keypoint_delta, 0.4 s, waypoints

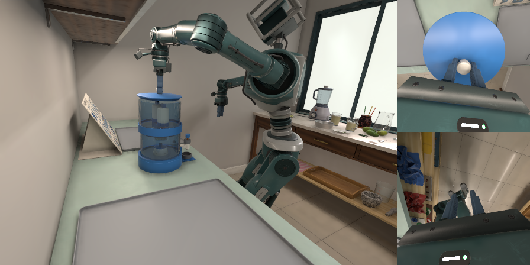R 165 255 1330, 0 100 0, 58 0 81, 29. L -159 71 824, 0 100 0, -17 0 99, 29. Base. Camera 407, 2 28 96, 100 -6 0

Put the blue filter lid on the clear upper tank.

R500500500 L500509503507500469497499525 B500500500
